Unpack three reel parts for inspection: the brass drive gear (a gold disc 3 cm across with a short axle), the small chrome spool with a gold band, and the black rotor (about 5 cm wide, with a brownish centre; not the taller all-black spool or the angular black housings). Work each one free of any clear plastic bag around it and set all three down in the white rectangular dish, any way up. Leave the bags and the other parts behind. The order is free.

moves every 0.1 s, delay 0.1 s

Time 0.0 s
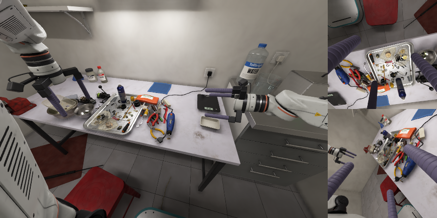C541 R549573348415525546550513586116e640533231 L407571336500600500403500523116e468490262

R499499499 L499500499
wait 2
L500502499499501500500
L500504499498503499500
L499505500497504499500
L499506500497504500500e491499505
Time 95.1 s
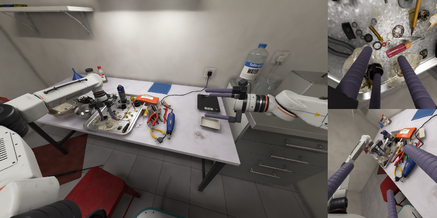C541 R549573348415525546550513586116e641533231 L406639384514596476590478461062e372565304

hold
hold
hold
hold
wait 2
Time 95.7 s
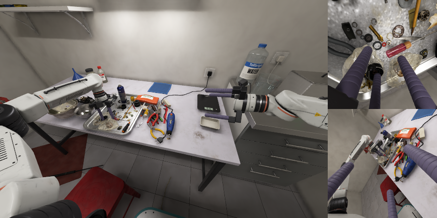C541 R549573348415525546550513586116e641533231 L406639384514596476590478461062e372565304

hold
hold
hold
hold
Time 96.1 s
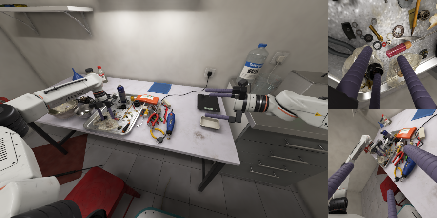C541 R549573348415525546550513586116e641533231 L406639384514596476590478461062e372565304

hold
L499506497500500500505
L499506496501500500500
hold
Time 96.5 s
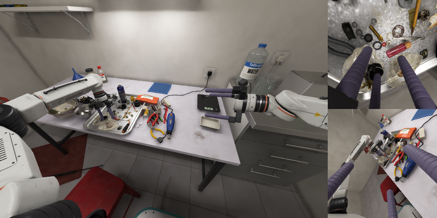C541 R549573348415525546550513586116e640533231 L406639383513596477590479461062e372565304

hold
L499506497
hold
hold
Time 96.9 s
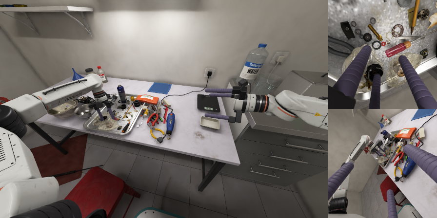C541 R549573348415525546550513586116e640533231 L406639383513597478590479461066e371565303

hold
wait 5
L499506496501500500506
L499506495
L499506495501500500500
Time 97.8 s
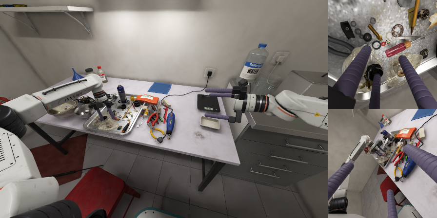C541 R549573348415525546550513586116e640533231 L406639383513597478590479461066e371566303

hold
hold
L499506498
hold
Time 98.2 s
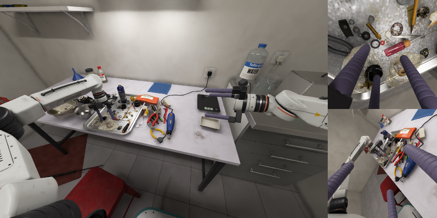C541 R549573348415525546550513586116e640533231 L406639382512597479590481460072e370566302

hold
hold
hold
hold
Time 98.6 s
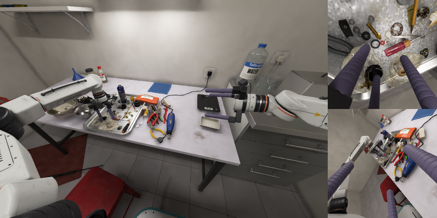C541 R549573348415525546550513586116e640533231 L406639382512597479590481460072e370566302

hold
hold
hold
hold
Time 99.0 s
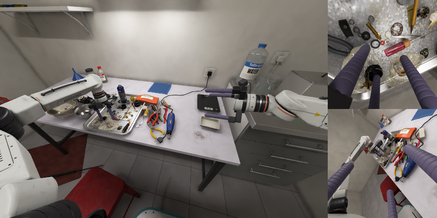C541 R549573348415525546550513586116e640533231 L406639382512597479590481460072e370566302

hold
hold
hold
hold
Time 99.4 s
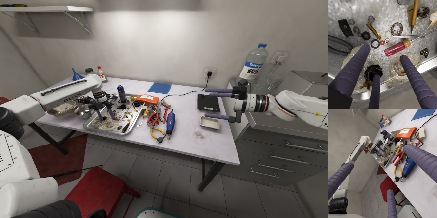C541 R549573348415525546550513586116e640533231 L406639382512597479590481460072e370566302

hold
hold
hold
hold
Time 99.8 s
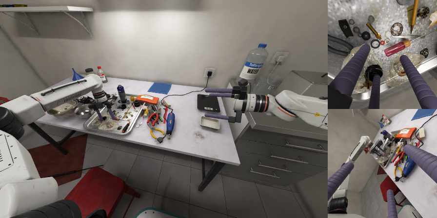C541 R549573348415525546550513586116e640533231 L406639382512597479590481460072e370566302

hold
hold
hold
hold
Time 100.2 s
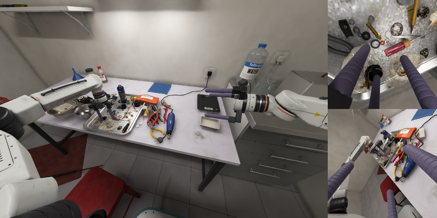C541 R549573348415525546550513586116e640533231 L406639382512597479590481460072e370566302

hold
hold
hold
hold
